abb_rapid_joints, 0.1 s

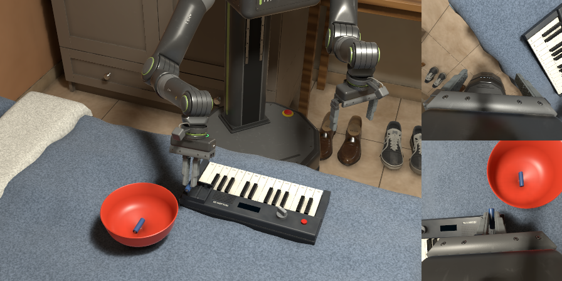R joints 21 41 86 25 -87 47, 572 -511 681, 34 -25 -91, -70 -71 -7, 12. L joints 56 -19 62 -6 -116 25, 596 -34 752, 0 0 -100, 0 -100 0, 110. Torso joints 537. Camera 1656 -922 1749, -71 31 -63, 40 92 0
T_ROB_R: MoveAbsJ [20.7,41.0,86.4,25.4,-87.3,46.5], vmax, fine, tool0;
T_ROB_R: g_MoveTo 12.2;
T_ROB_L: MoveAbsJ [56.2,-19.1,62.0,-5.8,-115.7,24.8], vmax, fine, tool0;
T_ROB_L: g_MoveTo 110.0;
Set_torso [536.5];

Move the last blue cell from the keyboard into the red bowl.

T_ROB_R: MoveAbsJ [23.0,45.7,78.4,28.8,-83.8,41.6], vmax, fine, tool0;
T_ROB_R: g_MoveTo 0.2;
